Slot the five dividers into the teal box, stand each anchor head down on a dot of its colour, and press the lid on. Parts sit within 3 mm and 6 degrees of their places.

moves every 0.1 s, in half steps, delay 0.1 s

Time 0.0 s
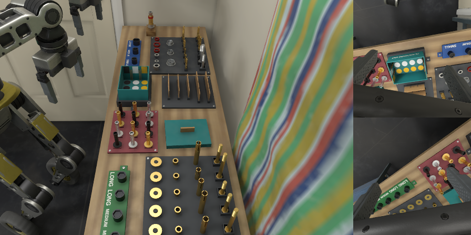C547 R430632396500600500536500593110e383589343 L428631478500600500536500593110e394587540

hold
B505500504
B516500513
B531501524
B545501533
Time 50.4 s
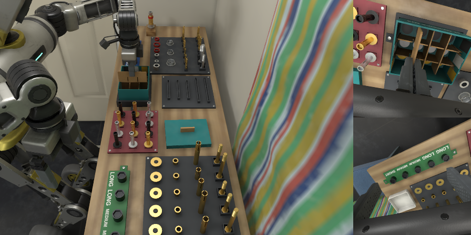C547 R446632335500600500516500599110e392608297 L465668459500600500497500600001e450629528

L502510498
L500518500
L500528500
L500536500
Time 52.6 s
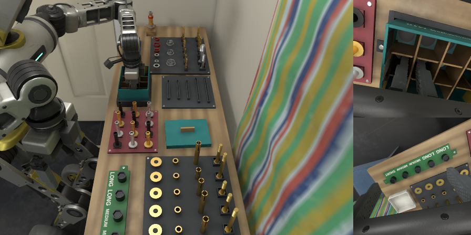C547 R446632335500600500516500599110e392608297 L465689459500600499496501600014e448637529

L500468500
L500450500
L498440498e509468493
L493440481500500500505
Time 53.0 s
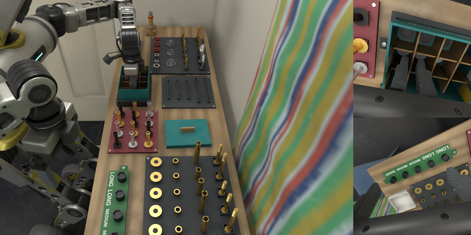C547 R446632335500600500516500599110e392608298 L465681459500600499496501600014e449633529

L483442453
L474456427500500500508
L469474412
L468494414502500500505
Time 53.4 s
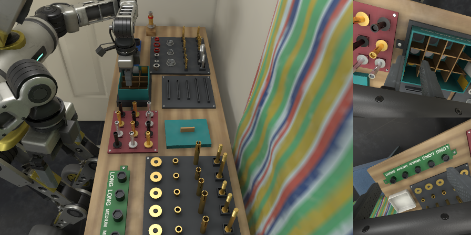C547 R446632335500600500516500599110e392608298 L461670447501600499496501600027e459629515

L473510425
L482522447
L489530476
L497526495
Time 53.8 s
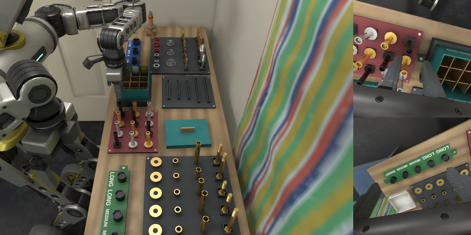C547 R446632335500600500516500599110e392608298 L456672433501600501496499600032e465630503

L500514500
hold
hold
hold
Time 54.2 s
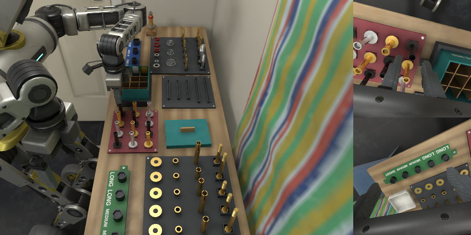C547 R446632335500600500516500599110e392608298 L455675433501600500496500600032e465631503

L500516500498500502494
L498532500
L498536500
L498530500
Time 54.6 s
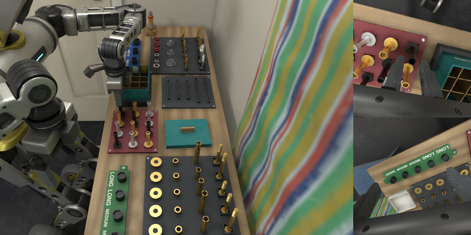C547 R446632335500600500516500599110e392608298 L455680433500600499496501600026e465635504

L500518500
hold
hold
L500500500500502500481
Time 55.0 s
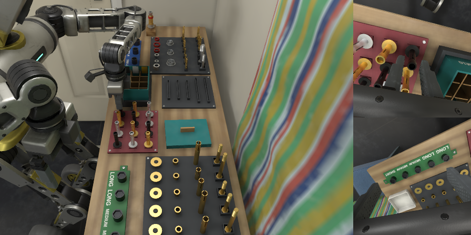C547 R446632335500600500516500599110e392608298 L455683433500600499496501600026e464636504

hold
hold
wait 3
L500480500
L500456500
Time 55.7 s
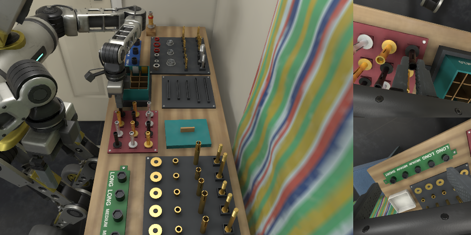C547 R446632335500600500516500599110e392608298 L455682433500600499496501600013e464635504

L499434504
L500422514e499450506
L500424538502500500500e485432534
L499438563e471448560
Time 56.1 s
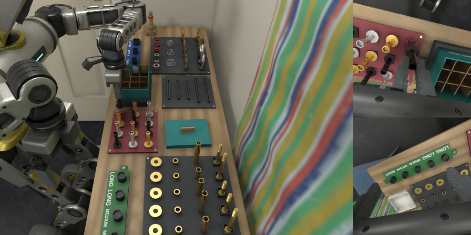C547 R446632335500600500516500599110e392608298 L455667435500600499497501600013e463624507

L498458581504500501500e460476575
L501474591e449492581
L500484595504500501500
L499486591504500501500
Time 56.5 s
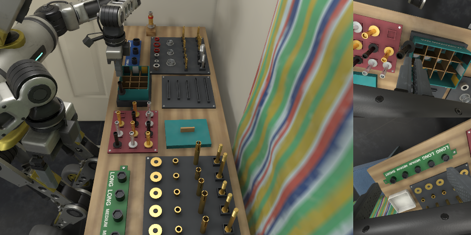C547 R446632335500600500516500599110e392608297 L455659454500600501497499600005e452621525

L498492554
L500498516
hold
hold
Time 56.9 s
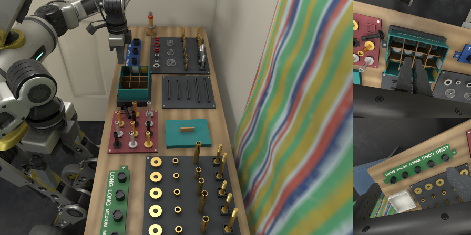C547 R446632335500600500516500599110e392608297 L455657463500600502497498600005e447622531

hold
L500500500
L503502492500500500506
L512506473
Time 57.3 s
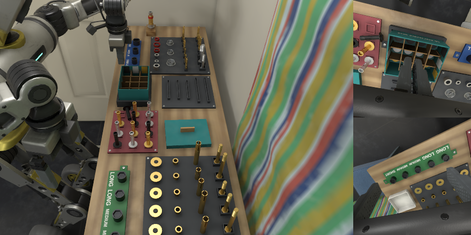C547 R446632335500600500516500599110e392608297 L455657463500600503497497600005e448622530

L524514449498500500513
L533520426
L539522413498500500510
L542524409496500499500
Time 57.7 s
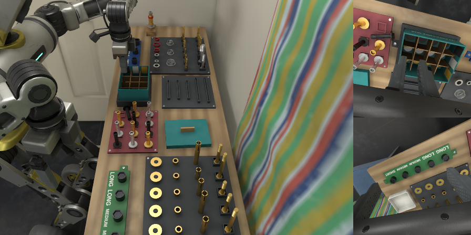C547 R446632335500600500516500599110e392608297 L461661450500600502497498600029e458623517

L539532417
L529548440
L518554462498498498500
L507546483
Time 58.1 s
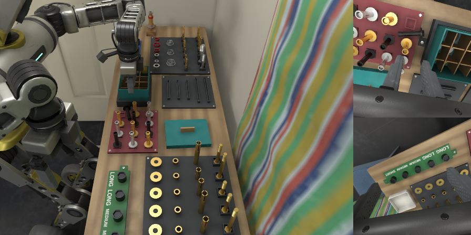C547 R446632335500600500516500599110e392608297 L468669435500600501497499600029e465628505

L503530496498500500503
L500514500
hold
L500502500
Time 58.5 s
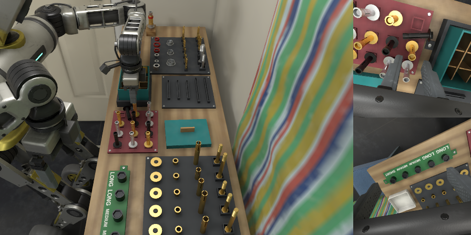C547 R446632335500600500516500599110e392608297 L468675433500600500496500600032e465630505

hold
hold
hold
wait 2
L500516500500500500493e500500502
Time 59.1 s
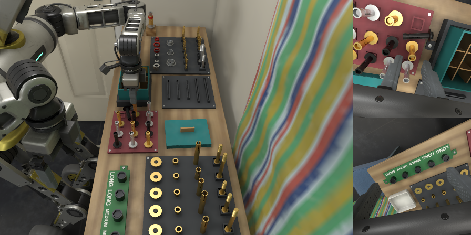C547 R446632335500600500516500599110e392608297 L469675433500600500496500600032e465630505

L500532500
L500534502
L498528502
L500516500
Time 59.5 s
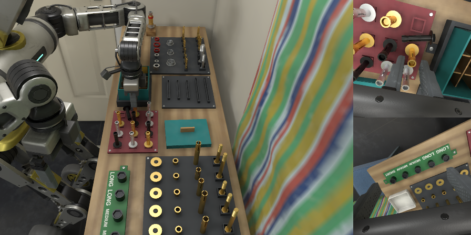C547 R446632335500600500516500599110e392608298 L468682434500600500496500600025e464632506

hold
L500502500
L500502500502500500482
L500500500
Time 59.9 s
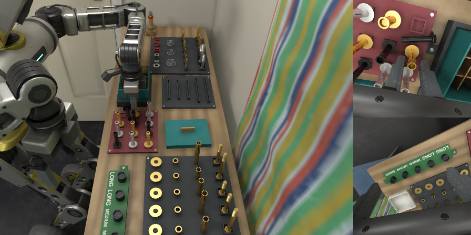C547 R446632335500600500516500599110e392608298 L468683434500600500496500600013e464633505

hold
hold
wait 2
L500480500
L500456500
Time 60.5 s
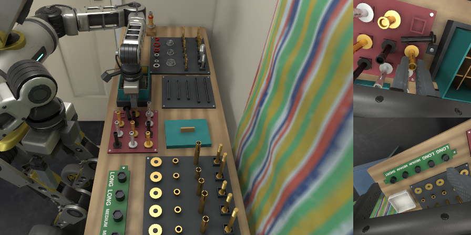C547 R446632335500600500516500599110e392608298 L468681434500600500496500600013e464632505

L499434504
L500420512
L505424537
L507438564502500500500e474460553
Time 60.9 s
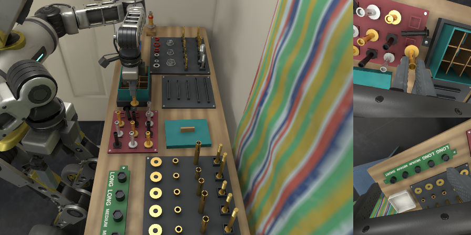C547 R446632335500600500516500599110e392608298 L469665437500600500496500600013e463625508

L508458582e462462567
L508474592504500501500e452476576
L508484596
L510484597504500501500
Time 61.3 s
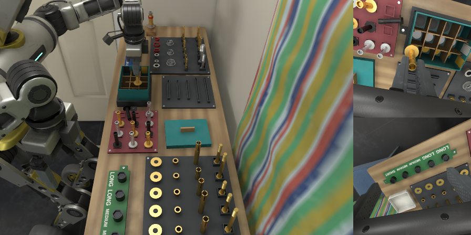C547 R446632335500600500516500599110e392608297 L471658457500600502496498600013e453620524

L510482597504500501500
L508484592504500499500
L506502580504500499500
L507522562504500501500
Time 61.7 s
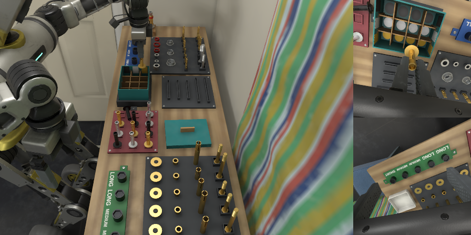C547 R446632335500600500516500599110e392608297 L472656477500600505496496600013e441621536

L505530535
L502530510
L500520500
hold
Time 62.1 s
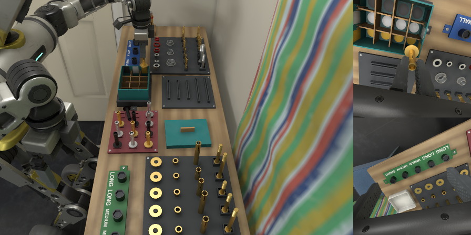C547 R446632335500600500516500599110e392608297 L473662481500600506496494600013e438624539

hold
hold
L500506500
L500514500502500498500
L500524502
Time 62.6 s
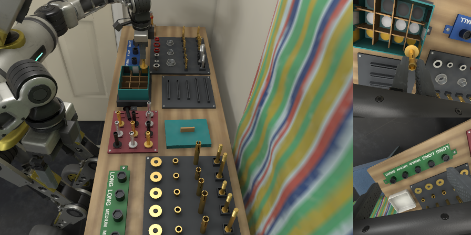C547 R446632335500600500516500599110e392608297 L473664481500600506496494600013e438624539

L502532502
L502540502
L500544500
L498544500
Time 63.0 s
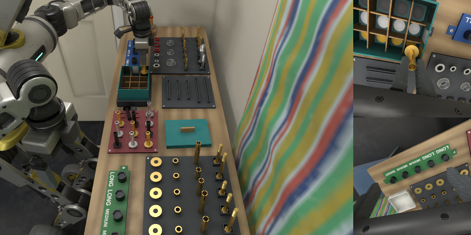C547 R446632335500600500516500599110e392608297 L473672482500600507496493600013e437627540

L500542500
L500536500
L500530500
L500520500
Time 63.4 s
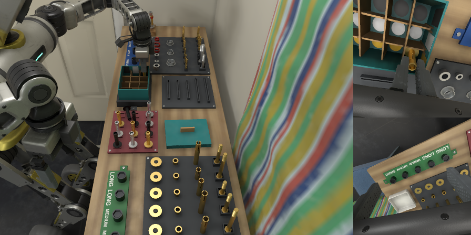C547 R446632335500600500516500599110e392608297 L473680482501600507496493600013e436629540

L500512500500500500510
L500506500500500500505
hold
hold
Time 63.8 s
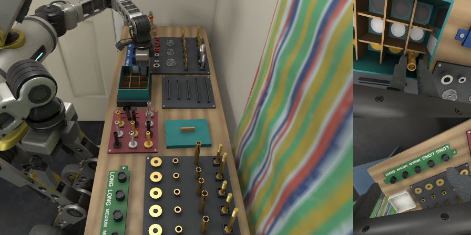C547 R446632335500600500516500599110e392608297 L473682482501600507496493600018e436630540

hold
hold
L500480498e504486499
L501460492500500500503
L507458465
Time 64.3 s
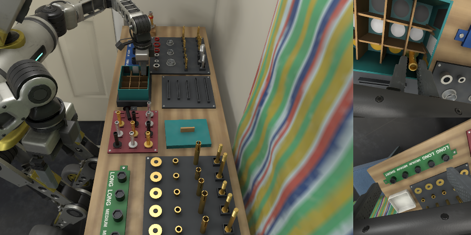C547 R446632335500600500516500599110e392608298 L473679481501600507496493600018e437628539

L512468433498500500504
L517478414496500501500
L518486408496500501504
L516490407496500499500
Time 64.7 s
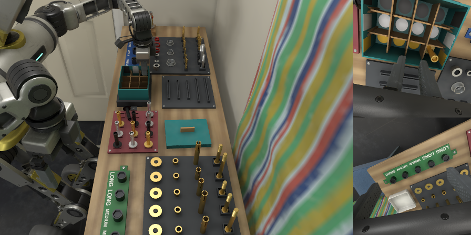C547 R446632335500600500516500599110e392608298 L476673466500600505496495600027e450626528

L516490407496500499503
L516490405496500499500
L518492408496500499500
L516500419496500499500e534492432
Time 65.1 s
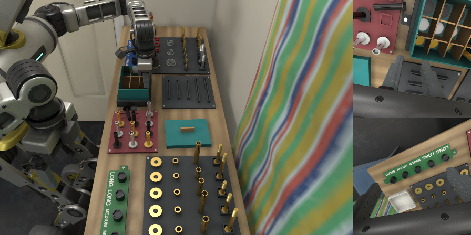C547 R446632335500600500516500599110e392608298 L480671445500600502496498600030e462626511

L511508437496500499500
L505520464
L502528488498500500503
L502518498
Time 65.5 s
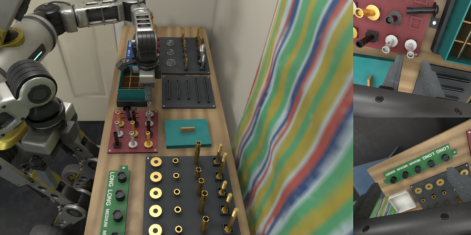C547 R446632335500600500516500599110e392607297 L482673434500600501496499600030e465627503

L500506500
hold
hold
hold
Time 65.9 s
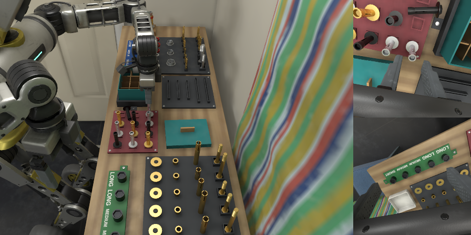C547 R446632335500600500516500599110e392607297 L482675434500600500496500600033e465627504

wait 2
L500518500500500500493
L500534500
L500536502
L500528502
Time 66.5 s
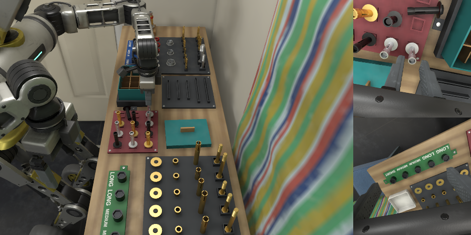C547 R446632335500600500516500599110e392607297 L482680434500600500496500600026e465630504

L500516500
hold
hold
L500500500500500500482
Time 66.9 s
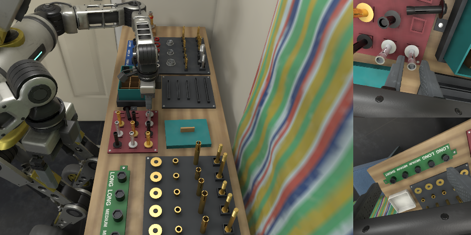C547 R446632335500600500516500599110e392607297 L482683434500600500496500600026e465631504

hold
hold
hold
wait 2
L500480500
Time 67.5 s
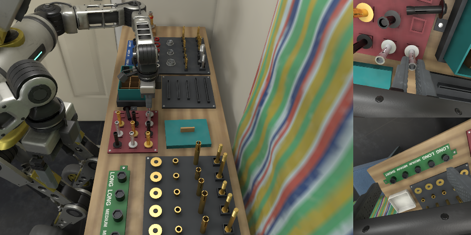C547 R446632335500600500516500599110e392607297 L482683434500600500496500600013e465631504

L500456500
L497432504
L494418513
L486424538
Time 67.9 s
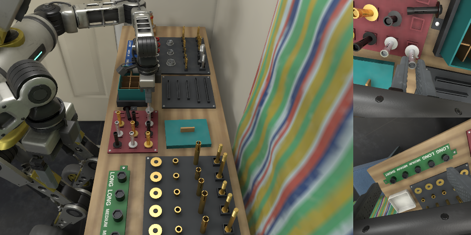C547 R446632335500600500516500599110e392607297 L481671435500600500496500600008e465625505

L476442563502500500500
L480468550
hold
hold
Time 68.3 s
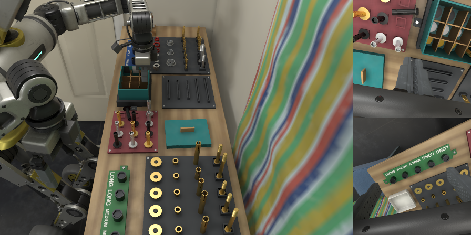C547 R446632335500600500516500599110e392607297 L477661445501600501496499600006e461621513

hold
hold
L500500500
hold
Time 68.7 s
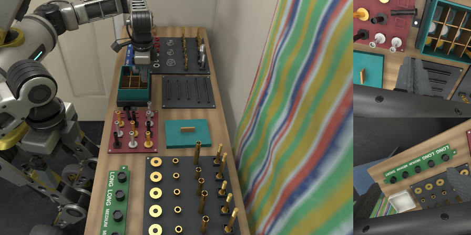C547 R446632335500600500516500599110e392607297 L478661444500600501496499600006e461621512

L503502494500500500515
L510510475
L516522458498500500521
L519542454
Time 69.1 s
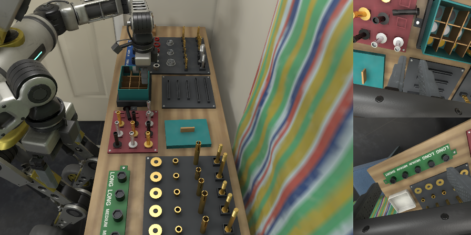C547 R446632335500600500516500599110e392607297 L479662441500600501496499600032e463622508

L516558464
L509552479498502500500
L503536492
L500518500
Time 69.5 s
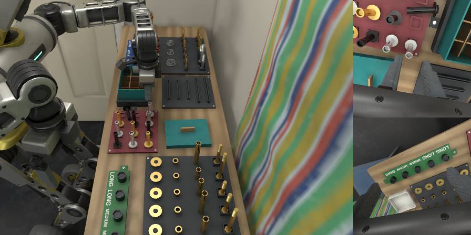C547 R446632335500600500516500599110e392607297 L482673434500600500497500600032e465627504

L500506500
hold
L500500500
hold
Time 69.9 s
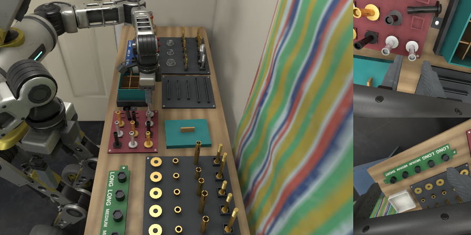C547 R446632335500600500516500599110e392607297 L482675434500600499497501600032e465628504

hold
hold
hold
hold
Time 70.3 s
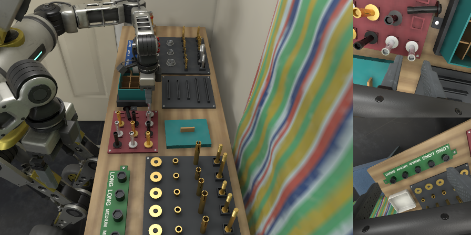C547 R446632335500600500516500599110e392607297 L482675434500600499497501600032e465628504

hold
hold
hold
L500518500502498500494
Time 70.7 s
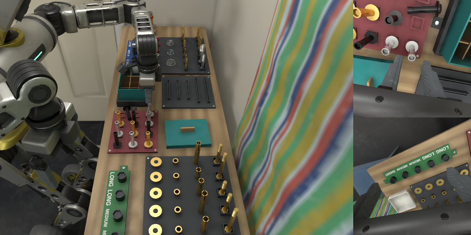C547 R446632335500600500516500599110e392607297 L482675434500600499497501600032e465628504

L500534500
L500538498
L500530500
L500518500
